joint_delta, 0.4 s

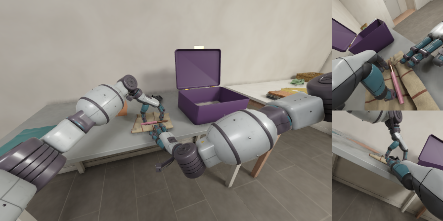R joints -39 131 51 133 5 -69 118, 718 -129 750, 45 12 -88, 89 -2 45, 35, tips 73 128 92, 38 178 119, 6 190 126. L joints 113 9 -58 58 89 -78 -47, 905 -122 824, 1 -3 -100, -3 100 -3, 78, tips 21 -9 153, 30 -108 155, 6 -108 155. Torso joints 238. Base. Head -16 28. Camera 278 -25 1212, 85 -24 -47, -28 -96 0

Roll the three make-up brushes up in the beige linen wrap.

R500501500499503501500499t500500500i500500500m500498501 L498514488530510506517501t500500500i500500500m500500500 B500500500
